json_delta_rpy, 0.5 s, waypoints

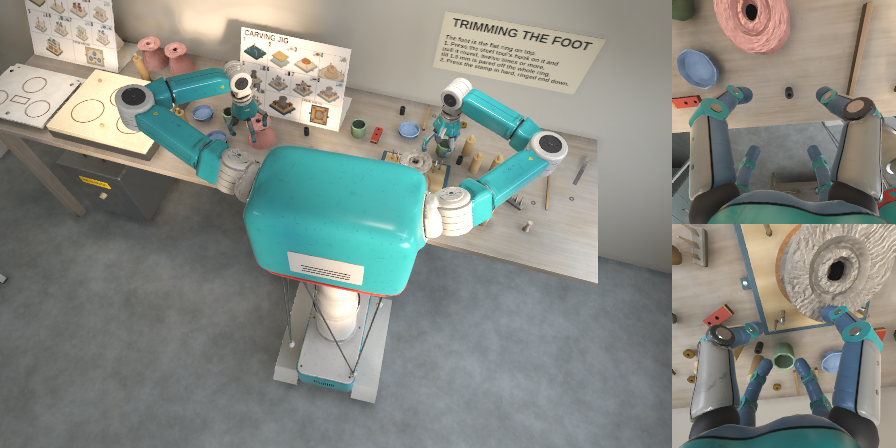R 437 -252 176, 0 0 -100, 86 52 0, 51, tips 0 -37 123, 58 0 123, 0 27 123, -28 0 124. L 357 376 187, 0 1 -100, 58 -82 -1, 90, tips 0 52 123, 51 0 123, 0 -52 123, -52 0 123. Base. Camera -571 -129 1256, 50 11 -86, 22 -98 0

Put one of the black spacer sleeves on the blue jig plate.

{"right": {"position": {"x": 42.9, "y": -49.0, "z": -2.7}, "rotation": {"roll": -0.2, "pitch": -0.3, "yaw": -6.8}, "grip": 0.28, "thumb": {"thumb_x": 0.0, "thumb_y": 12.2, "thumb_z": -0.1}, "index": {"index_x": -6.5, "index_y": 0.0, "index_z": 0.5}, "middle": {"middle_x": 0.0, "middle_y": -2.9, "middle_z": 0.0}, "ring": {"ring_x": 3.8, "ring_y": 0.0, "ring_z": -0.1}}, "left": {"position": {"x": 0.2, "y": 0.0, "z": 0.0}, "thumb": {"thumb_x": 0.0, "thumb_y": -0.1, "thumb_z": 0.1}, "index": {"index_x": -0.7, "index_y": 0.0, "index_z": 0.0}, "middle": {"middle_x": 0.0, "middle_y": 0.6, "middle_z": 0.4}, "ring": {"ring_x": -0.3, "ring_y": 0.0, "ring_z": 0.0}}, "base": {"forward": 0.2, "left": 0.0, "turn_left": 0.0}}
